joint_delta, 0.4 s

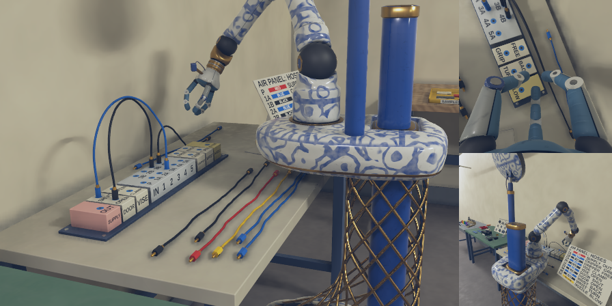R joints 64 35 35 114 28 37 0, 492 -130 183, 36 46 -81, 58 -79 -19, 24, tips 0 -20 147, 17 10 147, -17 10 147. Torso joints 595. Base. Camera -128 1542 530, 27 -92 -27, -96 -28 -3

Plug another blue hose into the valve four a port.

R414555440394529545678501i500500500m500501500 B500500500
